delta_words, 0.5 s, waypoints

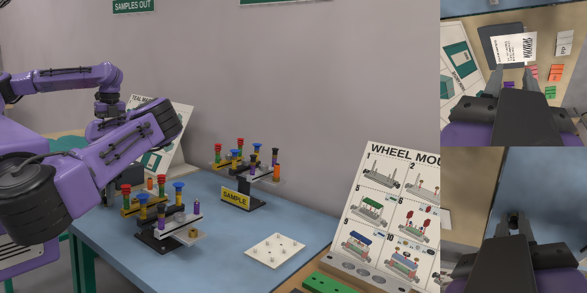R -332 457 973, 0 100 1, 98 0 -20, 20. L -365 305 1160, 0 100 0, -86 0 -50, 40. Base. Camera 477, 1 27 96, 100 -4 0

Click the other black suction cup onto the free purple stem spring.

R right 31 up 63 near 21 close 20 B500500500
